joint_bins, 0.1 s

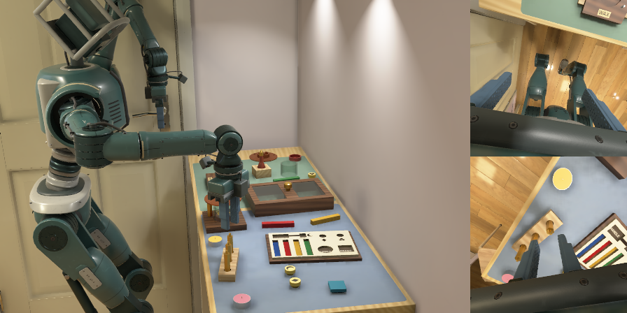R joints 104 81 -106 88 -87 88 -131, 419 -511 967, 0 1 -100, 66 75 1, 30. L joints 163 21 -138 138 -37 49 -115, 264 117 1060, 0 0 -100, 0 -100 0, 110. Torso joints 401. Base. Camera 281 -1812 1594, 11 94 -33, 99 -13 -3

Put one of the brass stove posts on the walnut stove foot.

128 128 128 129 128 128 129 69 128 128 128 128 128 128 128 255 128 128 128 128
